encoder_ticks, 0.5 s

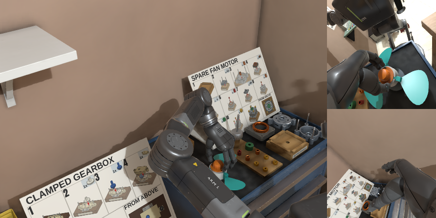R joints 20 111 50 133 -92 92 -40, 331 -308 376, 83 35 -43, 38 -92 -1, 96, tips 15 -12 123, 21 106 124, 4 106 125, -13 107 122, -28 104 102. L joints 118 25 -113 73 149 -100 -110, 446 124 89, 0 1 -100, 90 43 1, 47, tips 15 -16 125, 24 -78 126, 6 -77 126, -10 -41 62, -21 -40 56. Torso joints 263. Base. Camera -369 597 886, 80 -28 -53, -35 -94 -3
2278,3315,2613,3559,1005,3095,1595,96,15,-12,123,21,106,124,4,106,125,-13,107,122,-28,104,102,3393,2335,762,2878,3739,916,792,47,15,-16,125,24,-78,126,6,-77,126,-10,-41,62,-21,-40,56,263,0,0,2048

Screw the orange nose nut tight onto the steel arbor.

2279,3313,2613,3558,1005,3096,1593,96,15,-12,123,21,106,124,4,106,125,-13,107,122,-28,104,102,3449,2552,770,3150,3627,1342,1449,47,15,-16,125,24,-78,126,6,-78,126,-10,-41,66,-21,-40,58,262,0,0,2048
